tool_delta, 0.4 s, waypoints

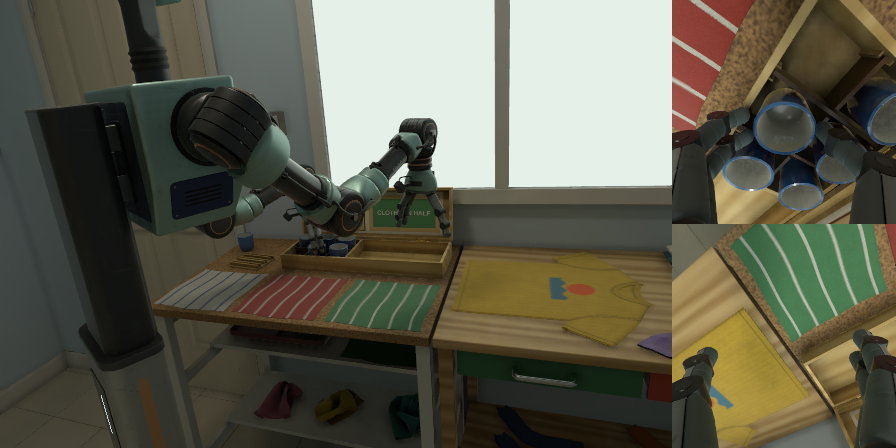R 180 394 1152, 0 100 0, -63 0 78, 126, tips 0 -75 146, 12 74 147, -12 74 147. L -118 526 1449, 8 100 1, -18 0 98, 61, tips 0 39 146, 12 -41 147, -12 -38 147. Base. Camera 599, -3 30 95, 99 10 0

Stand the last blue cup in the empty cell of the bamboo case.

R500500500 L502503480500500500504t500503500i500499500m500497500 B500500500
